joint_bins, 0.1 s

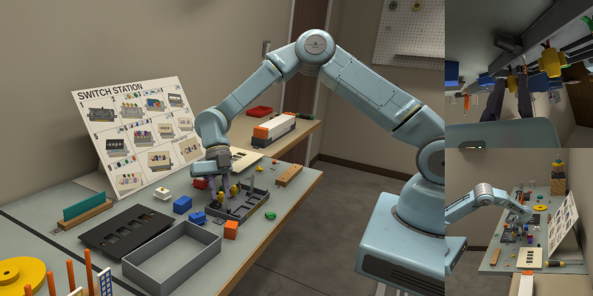R joints 4 55 38 91 -14 70 -138, 503 266 42, -49 40 -77, -63 -78 0, 23. Torso joints 525. Camera 125 903 437, 49 -80 -34, -84 -54 5

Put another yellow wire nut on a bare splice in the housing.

128 129 128 128 128 127 128 0 128
